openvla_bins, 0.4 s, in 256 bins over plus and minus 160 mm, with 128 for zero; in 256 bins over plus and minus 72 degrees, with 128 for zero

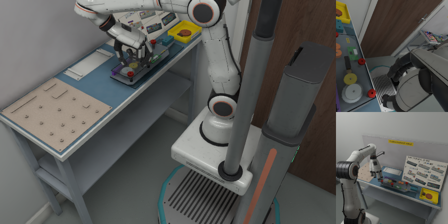R -141 -206 1251, -1 71 70, 99 -7 8, 50, tips 21 31 176, 34 102 178, 8 102 178, -14 57 94, -30 55 85. Base. Camera 872, 0 -71 -70

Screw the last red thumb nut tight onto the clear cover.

136 125 112 128 104 104 95 128 128 128 128 128 128 128 128 128 128 128 128 128 128 128 128 128 128
